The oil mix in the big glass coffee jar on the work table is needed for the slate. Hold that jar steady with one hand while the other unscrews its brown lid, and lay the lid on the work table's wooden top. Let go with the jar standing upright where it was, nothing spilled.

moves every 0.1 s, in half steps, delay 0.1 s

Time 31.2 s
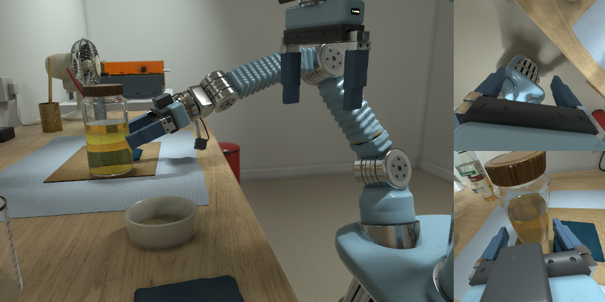C515 R443539424416535458456500590094e562505489 L531518372500600500438500579094e599499362

R472496486
R480494490
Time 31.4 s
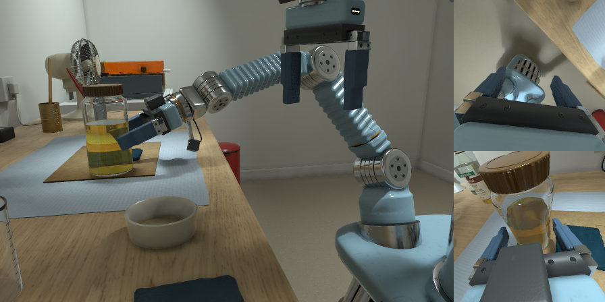C515 R439539422416535458456500590094e556509488 L531518372500600500438500579094e599499362

R485496493
R489496494
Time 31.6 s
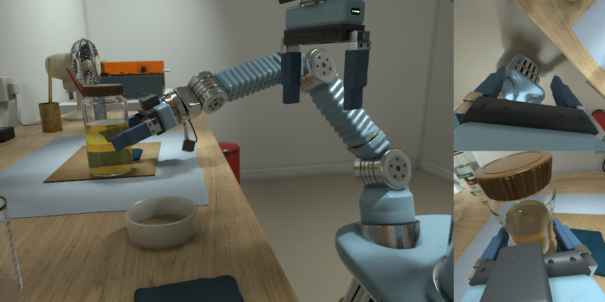C515 R438539421416535458456500590094e555510488 L531518372500600500438500579094e599499362

hold
hold
